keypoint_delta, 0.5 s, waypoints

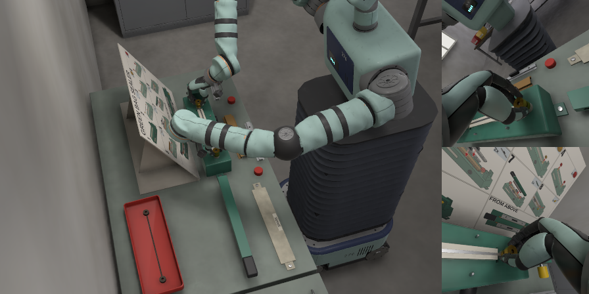R -106 1155 1174, -1 100 0, -94 -1 33, 14, tips 14 26 105, 18 52 106, 3 52 105. L -45 1156 960, 1 100 1, -76 1 -65, 14, tips 14 -26 104, 18 -53 105, 3 -51 105. Base. Camera 1245, -2 76 64, 100 3 0

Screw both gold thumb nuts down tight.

R500500501504499507501499492t500499500i500501500m500501500 L500500502503499487497500504t500501500i500499500m500499500 B500500500
